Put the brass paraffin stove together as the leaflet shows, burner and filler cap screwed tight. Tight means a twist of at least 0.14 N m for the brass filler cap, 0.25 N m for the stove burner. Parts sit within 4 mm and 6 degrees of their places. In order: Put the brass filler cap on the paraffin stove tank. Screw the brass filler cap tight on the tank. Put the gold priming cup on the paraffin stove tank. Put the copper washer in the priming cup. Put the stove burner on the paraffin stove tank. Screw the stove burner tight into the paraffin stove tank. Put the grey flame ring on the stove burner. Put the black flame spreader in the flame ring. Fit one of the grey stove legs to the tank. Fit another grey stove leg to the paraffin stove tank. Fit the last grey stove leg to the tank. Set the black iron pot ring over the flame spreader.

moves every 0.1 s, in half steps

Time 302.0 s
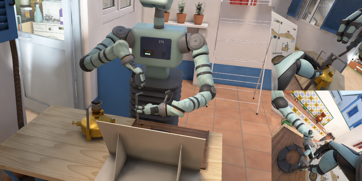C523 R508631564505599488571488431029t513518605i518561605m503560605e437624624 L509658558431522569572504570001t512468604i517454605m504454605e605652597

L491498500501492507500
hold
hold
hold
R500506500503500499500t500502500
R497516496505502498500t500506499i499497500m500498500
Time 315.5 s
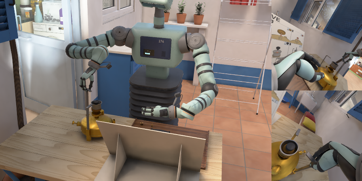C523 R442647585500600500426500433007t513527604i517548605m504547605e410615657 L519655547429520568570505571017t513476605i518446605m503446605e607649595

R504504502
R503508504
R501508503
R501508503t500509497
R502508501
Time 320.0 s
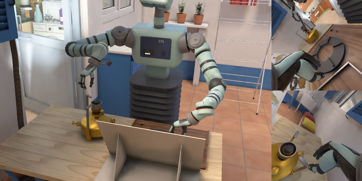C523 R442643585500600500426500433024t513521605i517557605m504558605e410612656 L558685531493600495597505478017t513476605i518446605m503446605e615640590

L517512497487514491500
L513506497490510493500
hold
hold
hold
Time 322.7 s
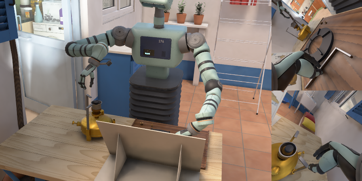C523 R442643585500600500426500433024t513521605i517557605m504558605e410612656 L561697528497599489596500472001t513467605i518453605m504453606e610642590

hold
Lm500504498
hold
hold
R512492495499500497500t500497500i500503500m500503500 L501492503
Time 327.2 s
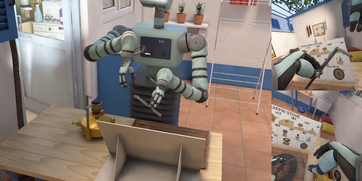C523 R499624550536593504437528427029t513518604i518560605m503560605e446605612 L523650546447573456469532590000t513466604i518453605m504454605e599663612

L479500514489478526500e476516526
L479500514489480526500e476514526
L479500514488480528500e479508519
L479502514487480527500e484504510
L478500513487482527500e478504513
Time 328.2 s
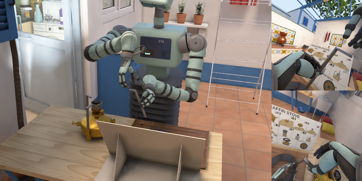C523 R499624550536593504437528427029t513518604i518560605m503560605e446605612 L513650550441539429432524569000t513466604i518453605m504453605e587667623

hold
hold
R508508497504502500500t500502500i500499500
R514518494508502502500t500506499i500496499m500499500
R516524495506502501500t500503500i500498500m500498500
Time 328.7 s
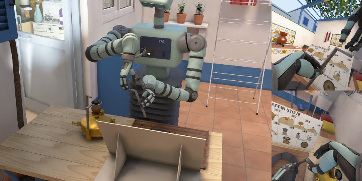C523 R501627549536593507436530429025t513521604i517558605m504560605e448605611 L513650550441539429432524569000t513466604i518453605m504453605e587667623

R516526499504500500500t500502500m500499500
R512520504t500505499i500497500m500498500
R506510505t500501500i500499500m500499500
R503504504t500498500m500499500
Ri500501500
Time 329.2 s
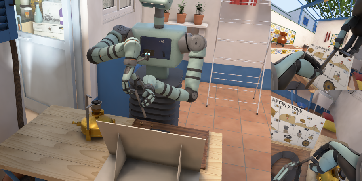C523 R503631549536593508436531430022t513522604i517557605m504558605e450608611 L513650550441539429432524569000t513466604i518453605m504453605e587667623

Ri500501500
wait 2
Rt500504500i500496500m500495500
R498496504
Rt500504500i500496500m500495500
Rt500503500i500495500m500495500
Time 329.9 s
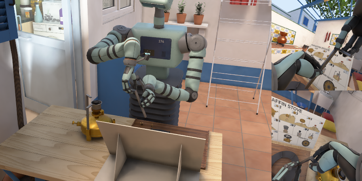C523 R503631549536593508436531430016t513525604i517553605m504553605e450608611 L513650550441539429432524569000t513466604i518453605m504453605e587667623

Rt500503500m500495500
Rt500503500i500495500m500495500
Rt500503500i500495500m500495500
Rt500499500i500495500m500499500
Rt500502499i500499499
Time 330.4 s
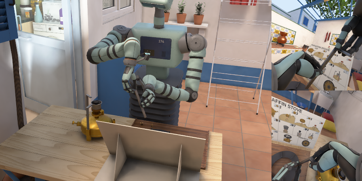C523 R503631549536593508436531430010t513525605i518547606m504548606e450608611 L513650550441539429432524569000t513466604i518453605m504453605e587667623

Rt500507498i500498498m500499499
Rt501512497i500496498m500497498
Rt501510497
hold
Ri499494498
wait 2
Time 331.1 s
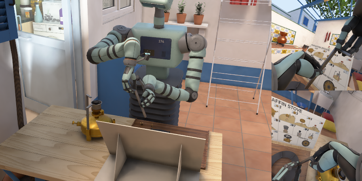C523 R503631549536593508436531430008t513528604i517548605m503548605e450608611 L513650550441539429432524569000t513466604i518453605m504453605e587667623

Lt500495498i500503499m500502499
Lt500501500i500501500m500501500
Li500499500m500499500
Lt500501500i500498500m500498500
Lt500501500i500497500m500497500
Lt500502500i500497500m500497500
Lt500507500i500495500m500494500
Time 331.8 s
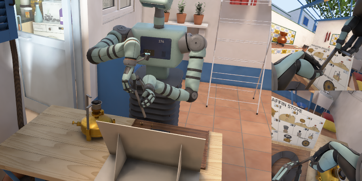C523 R503631549536593508436531430008t513528604i517548605m503548605e450608611 L513650550441539429432524569007t512469605i518450606m504450606e587667623

hold
hold
hold
hold
hold
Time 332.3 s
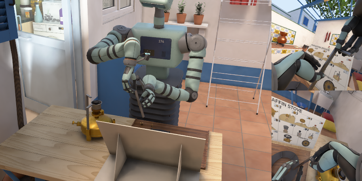C523 R503631549536593508436531430008t513528604i517548605m503548605e450608611 L513650550441539429432524569017t512476605i518446606m504446606e587667623

L505494507
L513490518
L523484529
L532474543
R501496507499498502500 L534474544
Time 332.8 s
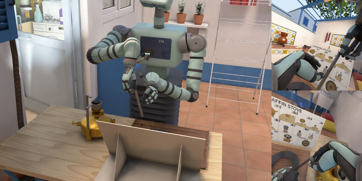C523 R503631549536593508436531430008t513528604i517548605m503548605e450608611 L518647556441539429432524569017t512476605i518446606m504446606e590669627

R500498513497494501500t500508498m500497499 L527480536e516506517
R495502524493488501500 L516488521e513504506
R489504535490482502500 L506494510e504502502
R487504545490476502500
R486502551491472504500e467534530 L499496502
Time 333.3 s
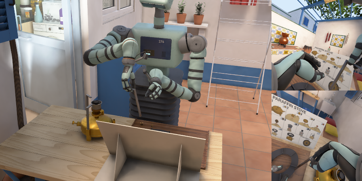C523 R501633557533594507446525419008t513527604i517548605m503548605e443613615 L522645561441539429432524569017t512476605i518446606m504446606e593670630

R484502550492470507500
R483500547492470507500
R479498543494470508500
R474496539493468510500
R469496531493468510500
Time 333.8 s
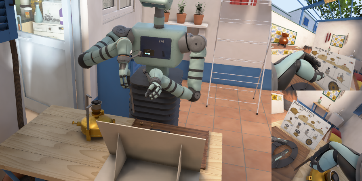C523 R495633569524597507470514406008t513527604i517548605m503548605e434620624 L522644561441539429432524569017t512476605i518446606m504446606e593670630

R464494522494470513500e476522530
R462492514494472513500
R460492509492472512500
R459492506491472513500
R459492506493470514500
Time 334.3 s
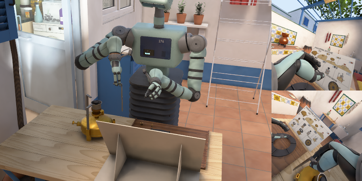C523 R483632572511599504497505400008t513527604i517548605m503548605e428625633 L522644561441539429432524569017t512476605i518446606m504446606e593670630

R462494508493472514500
R468500506494476513500e493522523
R476502504496482509500
R486504502497490505500
R494502504498496504500
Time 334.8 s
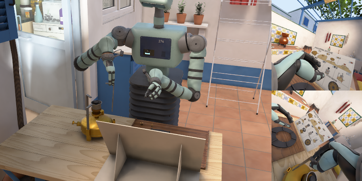C523 R475633573501600500516500401008t513527604i517548605m503548605e426629639 L522644561441539429432524569017t512476605i518446606m504446606e593670630

R498500504499498502500
hold
hold
R504496502
hold
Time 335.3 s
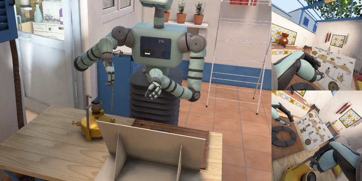C523 R474633573500600500517500401008t513527604i517548605m503548605e425629639 L522644561441539429432524569017t512476605i518446606m504446606e593670630

L504498502t500505500i500495500m500495500
L504500502502504496500t500510500i500489500m500490500
R504496502501498498500 L506502501505510489500t500515500i500485500m500485500
R504496500500498496500 L510502498508514484500t500518500i500483500m500483500
R504496500500498496500 L513506497512518481500i500487500m500487500
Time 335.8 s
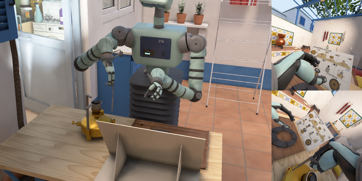C523 R475633573502600500518500402008t513527604i517548605m503548605e426630640 L523646561440546434439527574046t512490605i518431606m503431606e596670629

R504496500500498496500 L513508497513520478500
R504498500500498496500 L513508497514522476500
L513508497513522478500e523490471
R502496501501498498500 L511508496513522478500e524488470
R502496501501498498500 L511508496514522476500e519488471
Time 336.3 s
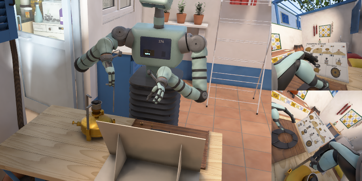C523 R475634573505600501520500402008t513527604i517548605m503548605e426631640 L526649560441566453461527588061t512498605i518424606m503424606e602668622

L513508497513524478500
L513510497514524480500
L513508497514524480500
L513510495515524479500
L513512495515526479500
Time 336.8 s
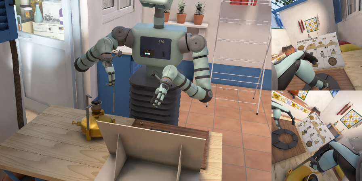C523 R475633573506600501520500402008t513527604i517548605m503548605e426631640 L529654559448582476488520597062t512498605i518424606m503423606e607664615

L513510497514526480500
L513512497513526482500e523476467
L513514495514526485500e526472466
L513514495516526486500
L516516495516528486500
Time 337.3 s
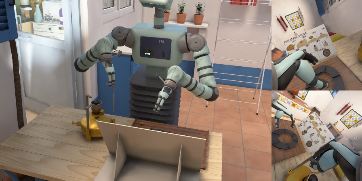C523 R475633573506600501520500402008t513527604i517548605m503548605e426631640 L532658559460592500515507599062t512498605i518424606m503423606e613658607

Rt499508498i500494498m500498500 L516518495515528487500
L515516496516530490500
L515516496516530490500
L516518495516528490500
L516520495515528492500
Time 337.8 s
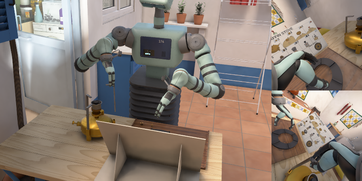C523 R475634573506600501520500402008t511527604i517548605m503549606e426631640 L537664558474594523541489590062t512498605i518424606m503423606e619651601

L518522495515530496500
L522526495517530502500
L525530495517528506500
L527532495515526510500
Rt502509497i500495498m501496498 L528534494513526513500
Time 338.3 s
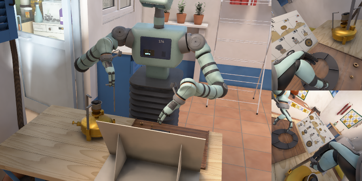C523 R475634573506600501520500402008t511527604i517548605m503549606e426631640 L543672556481588544565478573062t512498605i518424606m503423606e621649600

L530536495509522518500
L531536495504518524500
L530536497500512527500
L530536497497504528500
R501496503 L527530500495500524500e495528538
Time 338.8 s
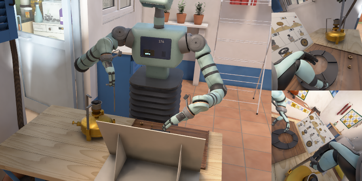C523 R475633573506600501520500402008t513528604i518548605m504548605e426631640 L551683555468580550578492562062t512498605i518424606m503423606e623654607

L517518502495500515500
L509508500496500509500
L504502502
hold
hold
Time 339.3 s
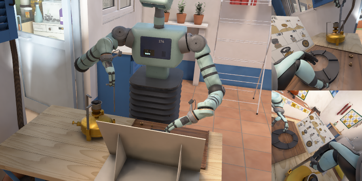C523 R475633573506600501520500402008t513528604i518548605m504548605e426631640 L553686555462579548578501562062t512498605i518424606m503423606e622657612

R499496502
R499496502498502499500
R497496501498504499500
R496496498500506500500
hold
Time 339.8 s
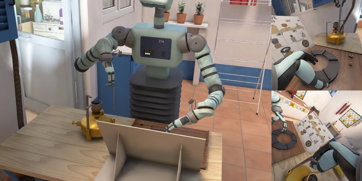C523 R475633572506600500517499401008t513528604i518548605m504548605e426631640 L553686555462579548578500562062t512498605i518424606m503423606e622657612

R497498501500502500500
hold
R501496503
hold
hold
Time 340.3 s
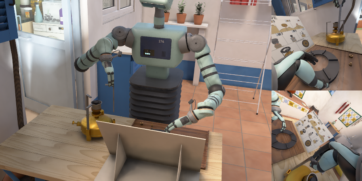C523 R474633572506600500516499401008t513528604i518548605m504548605e426631640 L553686555462579548578500562062t512498605i518424606m503423606e622657612

hold
hold
Rt502508498
hold
hold
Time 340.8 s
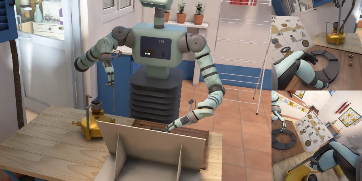C523 R475633572506600500516499401008t513527604i518548605m504548605e426631640 L553686555462579548578500562062t512498605i518424606m503423606e622657612

R499506502
R501514503
R501524503
R501530503
R500532504e513532513
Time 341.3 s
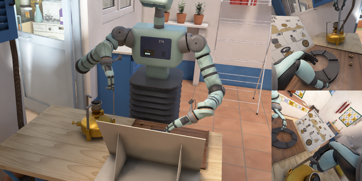C523 R475639572506600501516500401008t514527604i518548605m504548605e427635642 L553686555462579548578500562062t512498605i518424606m503423606e622657612

R501528503
R501522503
R501516503
R501510503
R501508503
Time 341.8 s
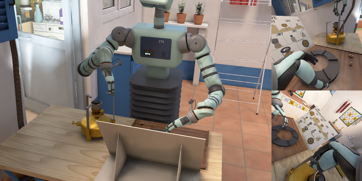C523 R475645572506600500516499401008t514527604i518548605m504548605e429640645 L553686555462579548578500562062t512498605i518424606m503423606e622657612

hold
hold
L500498500
hold
hold
hold
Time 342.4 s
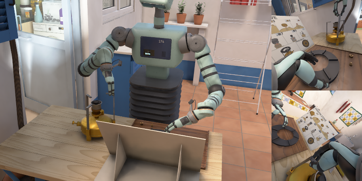C523 R475646572506600500516499401008t514527604i518548605m504548605e429640645 L553686554462579548578500562062t512498605i518424606m503423606e622657611

R499494502
R499490502
R501482503
R501472503
R501458503
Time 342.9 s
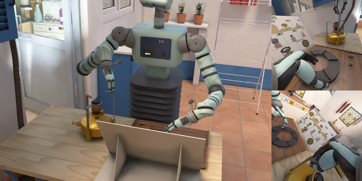C523 R475642572506600500516499401008t514527604i518548605m504548605e428638644 L553686554462579548578500562062t512498605i518424606m503423606e622657611

R501448503t500509497m500498499
R501452503e495470479
R501464503e499480484
R499480502
R499492502
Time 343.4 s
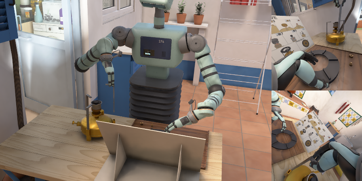C523 R475633572506600500516499401008t513528604i518548605m504548605e426631640 L553686554462579548578500562062t512498605i518424606m503423606e622657611

hold
hold
hold
hold
hold
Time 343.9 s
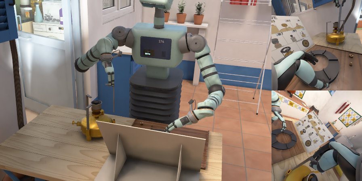C523 R475633572506600500516499401008t513528604i518548605m504548605e426631640 L553686554462579548578500562062t512498605i518424606m503423606e622657611

hold
hold
R501504503
R501514503
R501524503
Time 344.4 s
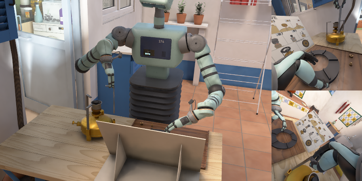C523 R475636572506600500516500401008t513528604i518548605m504548605e427632641 L553686554462579548578500562062t512498605i518424606m503423606e622657611

R503530504
R502532505
R502528505
R501522503
R501516503e511518505
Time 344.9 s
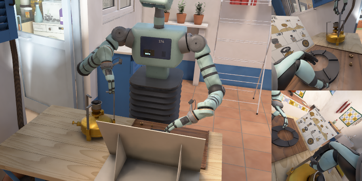C523 R475644573506600500516500401008t513528604i518548605m504548605e428638644 L553686554462579548578500562062t512498605i518424606m503423606e622657611

R501510503e511516505
R501508503
hold
hold
hold
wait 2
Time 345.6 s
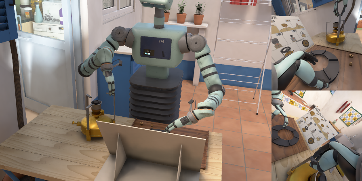C523 R475646573506600500516499401008t513528604i518548605m504548605e430641645 L553686554462579548578500562062t512498605i518424606m503423606e622657611

R499494502
R501490503
R501482503
R501472503
R501458503
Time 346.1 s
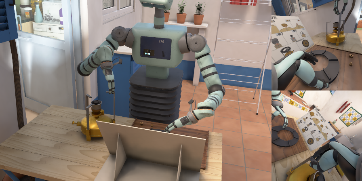C523 R475643573506600500516499401008t513528604i518548605m504548605e429638644 L553686554462579548578500562062t512498605i518424606m503423606e622657611

R499448502
R500452500
R502464501
R501480503
hold
